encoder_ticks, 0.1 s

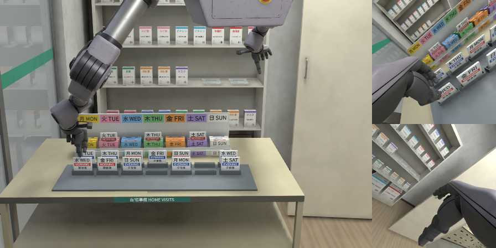R joints 65 13 7 124 25 -123, 768 -443 308, 25 -39 -89, 82 -40 41, 96, tips 15 -12 123, 26 105 124, 5 106 125, -16 106 122, -40 102 103. L joints -24 38 88 69 -26 -42, 325 462 101, 10 -3 -99, -95 30 -11, 19, tips 15 -30 124, 22 -64 125, 5 -64 125, -11 -40 66, -27 -38 59. Torso joints 805. Base. Camera -1300 515 700, 92 -26 -30, -27 -96 0
2790,2196,2127,3459,2334,650,96,15,-12,123,26,105,124,5,106,125,-16,106,122,-40,102,103,1777,2480,3047,2836,1750,1565,19,15,-30,124,22,-64,125,5,-64,125,-11,-40,66,-27,-38,59,805,0,0,2048

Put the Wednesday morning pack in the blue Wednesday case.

2789,2196,2127,3460,2334,649,96,15,-12,123,26,105,124,5,106,125,-16,106,122,-40,102,103,1793,2470,3024,2859,1743,1533,19,15,-30,124,22,-63,125,5,-64,125,-11,-40,66,-27,-38,59,805,0,0,2048
